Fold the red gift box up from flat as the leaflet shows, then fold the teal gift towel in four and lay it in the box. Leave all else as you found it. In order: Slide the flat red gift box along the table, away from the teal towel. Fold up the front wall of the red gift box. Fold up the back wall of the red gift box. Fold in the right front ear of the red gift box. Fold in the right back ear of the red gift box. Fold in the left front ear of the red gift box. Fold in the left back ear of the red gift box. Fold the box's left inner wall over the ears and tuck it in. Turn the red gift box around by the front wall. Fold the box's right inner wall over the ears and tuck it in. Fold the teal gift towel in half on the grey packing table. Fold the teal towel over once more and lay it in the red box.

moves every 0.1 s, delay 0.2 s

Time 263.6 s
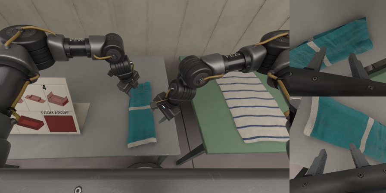C555 R515640317466594499444481581055e596557326 L486640354517598514552479583055e418556329 E500555

R492508516495516496500 L497508480492481497500
R492508516495516496505 L497508480492481497505
R492508516495516496500 L497507480492482496500
R492508516495517496503 L498508480492482497503
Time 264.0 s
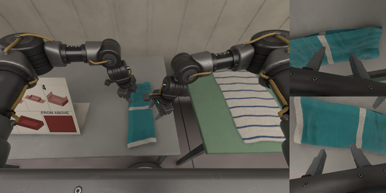C555 R511643323471596499465490593063e588558328 L484643345518598508525487596063e414562328 E500555

R492508515495517496500e481500504 L498508481492481497500
R492509515496516497500 L498509481492482497500e491511496
R493513512497510498500 L499513484495488498500
R493518509 L502518488
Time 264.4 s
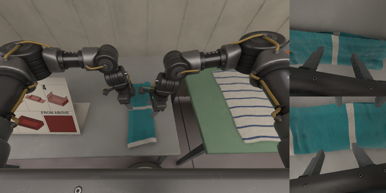C555 R509646329476597499484497599066e583559329 L484646338521598504504495600066e411565327 E500555

R495522506 L505523490
R495522506 L506522493
R497518504 L503517495
R498512502 L501512498
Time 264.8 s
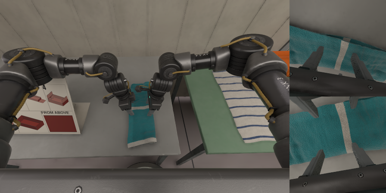C555 R506653333477597498492500600066e578564329 L484653333522597502493500600066e411572325 E500555

R499508500 L500508499
R500508499 L501508499
R500508499 L500508500
R500507500 L500508500
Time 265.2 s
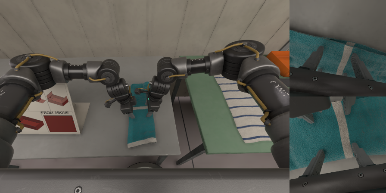C555 R505658334477597498492500600066e577567329 L485658332522597502493500600066e411575325 E500555

R500505500 L500505500
L500503500
hold
hold
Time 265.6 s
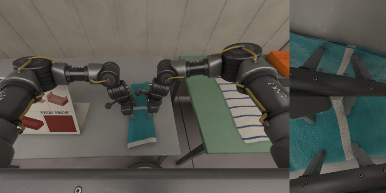C555 R505660334477597498492500600066e577568329 L485660332522597502493500600066e412576325 E500555

hold
R500502500500500499495 L500502500500500500495
hold
hold
L500502500500500500497
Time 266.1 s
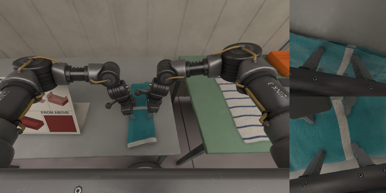C555 R505660334478597498492500600065e576568329 L485660332522597502493500600061e411576325 E500555

hold
hold
R500503500500500500494 L500502500500500500497
hold
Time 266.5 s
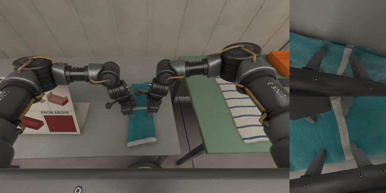C555 R505660334478598498492500600061e576568329 L485660332522597502493500600059e411576325 E500555

L500502500500500500497
hold
R501502500500500500494 L500502501500500500497
hold
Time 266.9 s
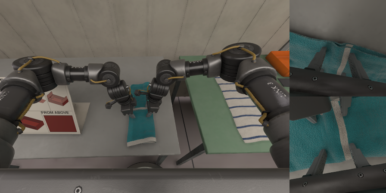C555 R505660334478597498492500600055e576568329 L485660332522597502493500600053e411576325 E500555

L500502501500500500497
hold
R500503500500501500495 L499502500500500500496
hold
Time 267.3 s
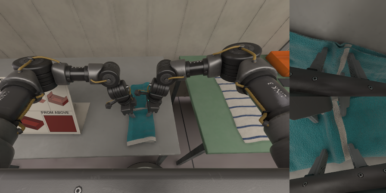C555 R505660334478597499492500600049e577568329 L485660332522597502493500600048e412576325 E500555

R500502500500500500497
hold
R501503500499500500496 L500502500500500500495
hold
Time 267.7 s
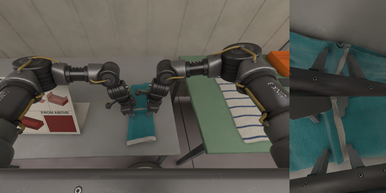C555 R505660334477597499493499600042e576568329 L485660332523597502493500600044e411576325 E500555

L500502500500500500497
hold
R500503500500500500495 L500502501500500500497
hold
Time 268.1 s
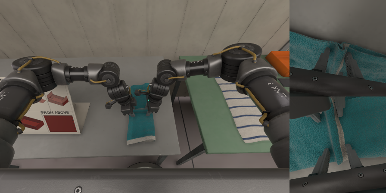C555 R505660334477597498493500600038e577568329 L485660332523597502493500600037e411576325 E500555

R500502500500500500497 L500502500500500500497
hold
R501503500500500500496 L500502500500500500496
hold
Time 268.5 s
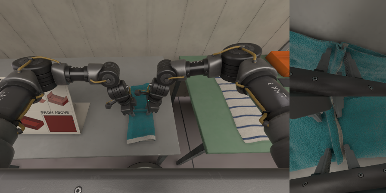C555 R505660334477597498493500600031e577568329 L485660332523597502493500600031e411576325 E500555

hold
hold
R501503500500500499494 L500502501500500500494
hold
hold
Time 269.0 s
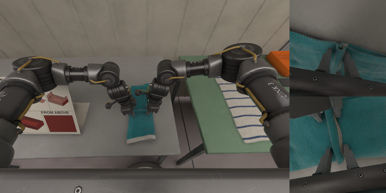C555 R505660334477597499493500600028e577569329 L485660332523597502492500600028e411576325 E500555

hold
R501503500500500500493 L500502500500500500494
hold
hold
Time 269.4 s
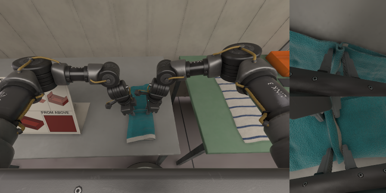C555 R505660334478597499493500600018e577568329 L485660332523597502492500600018e411576325 E500555

hold
R501503500499500500493 L500503501500500500493
hold
hold
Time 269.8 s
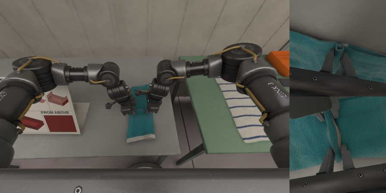C555 R505660334477597499492500600014e577568329 L485660332523597502492500600015e411577325 E500555

hold
R501503500500500499493 L499502500500500500493
hold
hold
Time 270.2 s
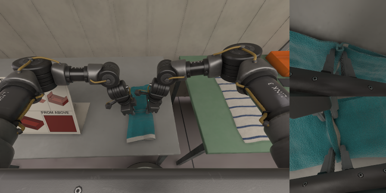C555 R505660334477597498492500600012e577569329 L485660332523597502492500600013e411577325 E500555

hold
R501503500500500500494 L500502501499501501493
hold
R501503501500500500495
R501503501500500500495
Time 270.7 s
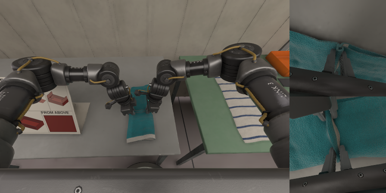C555 R505660334477597499492500600011e577568329 L485660332523597501493500600012e412576325 E500555

R501503500500500500495
hold
hold
R501498500 L499498500
R501494500 L499493500
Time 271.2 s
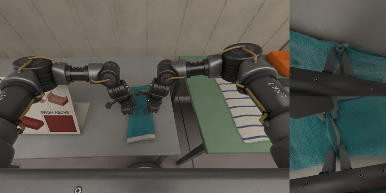C555 R505660334477597499492499600011e577569329 L485660332522597501493500600012e412576325 E500555

R500490501 L499489500
R500487500 L500487500
R500482499 L500483499
R501478499 L500479499
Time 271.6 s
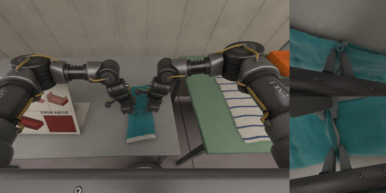C555 R505656334477597499492500600010e577566329 L485656332522597501493500600012e411574325 E500555

R501476499 L500475499
R500475499 L500475499e498481503
R500476498 L500476498500500500500e499474504
R500475499 L499476498e499470504
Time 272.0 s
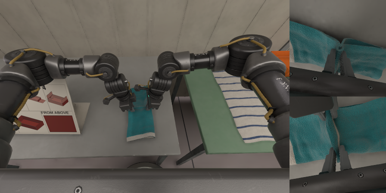C555 R505648333477597499492499600010e578561330 L485648332523597501493500600012e411569326 E500555

R500475498 L499476498e501470504
R501477498e500480501 L500477498e499479502
R500485499 L500485499e500487501
R500493500 Le499494500
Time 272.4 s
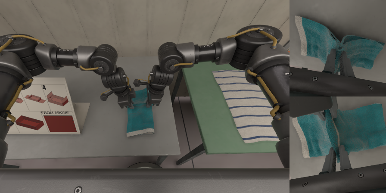C555 R505638333477597499492499600010e579554330 L485638331523597502493500600012e410558327 E500555

hold
hold
hold
hold
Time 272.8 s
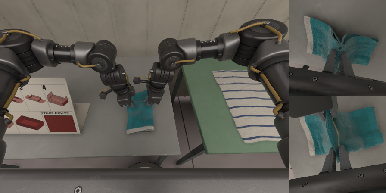C555 R505637333477597499492500600010e579552330 L485637331523597501493500600012e410557327 E500555

R501489498 L500489498
R501479497 L500479496e500480501
R501472496 L500472496
R501473494 L500472494e502469499
R501472495 L500472495
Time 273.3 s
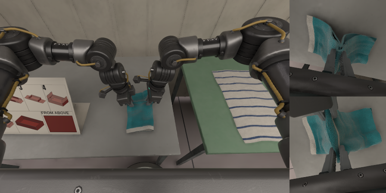C555 R505634332477597499492499600010e580550330 L485634330523597502493500600012e410554327 E500555

R501472495 L500472495
R501472496 L501472496
R501473495 L500473495e501473497
R501473495499501499500 L500473495e502465495
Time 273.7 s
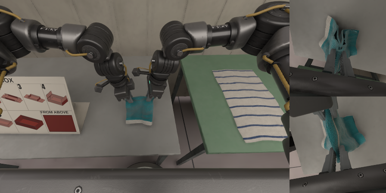C555 R505622330477597499492499600010e581542329 L485622329523597502493500600012e410542327 E500555

R501472495 L501473495
R502474492e502475495 L501474492500501500500
R503474489500501500500e504468492 L502474490500502500500
R504475486e504468491 L503475488
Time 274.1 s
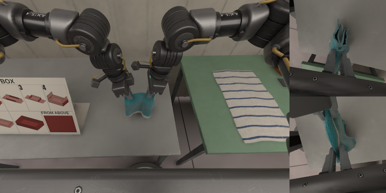C555 R506613329478597498493500600010e581535328 L486613327523597502493500600012e410532326 E500555

R504475485500502500500 L504475487500502500500
R504474485 L503475486
R504476486500502500500 L503476487500502501500
R504479487 L503479488500502501500
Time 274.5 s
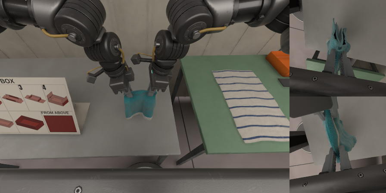C555 R507603324478597499495500600010e583524325 L487603323523597501495500600012e411525324 E500555

R504483488500502500500 L504483489500502500500
R504485488499502500500 L504486489500502500500
R504486488500502500500 L504486489
R504486487500502500500 L503485489500502500500
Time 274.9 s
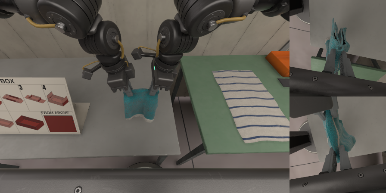C555 R508594318477597500497500600010e585517322 L488594318523597501497500600012e412518322 E500555

R504486488 L503486489499502500500
R503490492 L502491492
hold
L500500500
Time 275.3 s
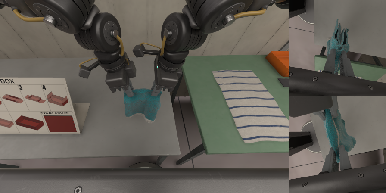C555 R509589314477597500499499600010e586514321 L489589314523597500500500600012e413514320 E500555

hold
hold
hold
hold
